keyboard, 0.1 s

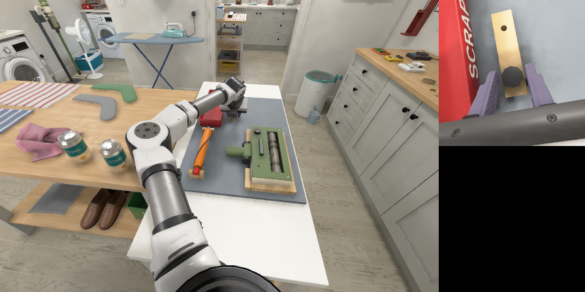R 67 475 728, 7 83 56, 99 0 -12, 36. Base. Camera 514, 0 68 73, 100 0 0

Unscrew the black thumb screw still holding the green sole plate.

> d1 r11 s1 e1 j1
